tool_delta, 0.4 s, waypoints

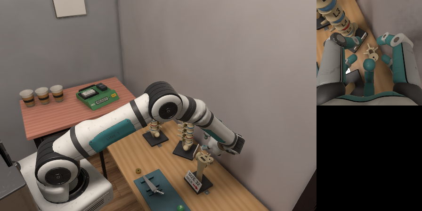R 275 816 858, -13 69 72, 61 62 -49, 50, tips 0 -39 147, 37 -12 147, 23 32 146, 12 -17 93, -37 -12 146. Base. Camera 963, 0 56 83, 100 -1 0

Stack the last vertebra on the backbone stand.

R477562546505512497500t500500500i500500500m500500500r500500500l500500500 B500500500
